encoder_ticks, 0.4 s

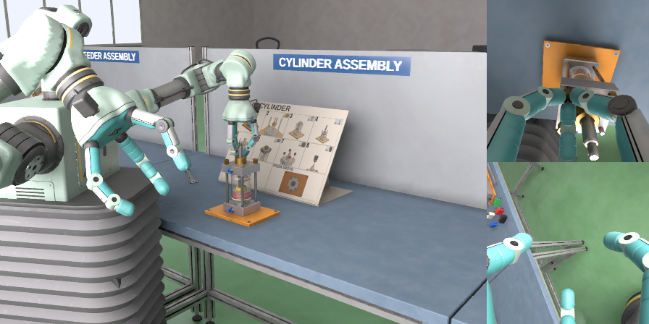R joints 151 83 -112 115 -130 109 5, 445 -480 307, 65 -11 -75, -74 13 -66, 86, tips 0 -51 147, 45 25 147, -45 25 147. L joints 114 61 -95 120 -113 122 25, 393 297 171, 0 0 -100, 99 12 0, 7, tips 0 11 146, 9 -6 146, -10 -6 146. Torso joints 250. Base. Camera 695 -1114 504, -20 95 -24, 98 20 -2
3763,2990,769,3361,573,3286,2103,86,0,-51,147,45,25,147,-45,25,147,3350,2737,972,3409,758,3437,2330,7,0,11,146,9,-6,146,-10,-6,146,250,0,0,2048

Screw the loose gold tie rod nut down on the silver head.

3761,2991,769,3363,572,3284,2104,86,0,-51,147,45,25,147,-45,25,147,3397,2735,895,3417,793,3373,1708,0,0,5,144,2,-1,142,-3,-2,143,251,0,0,2048
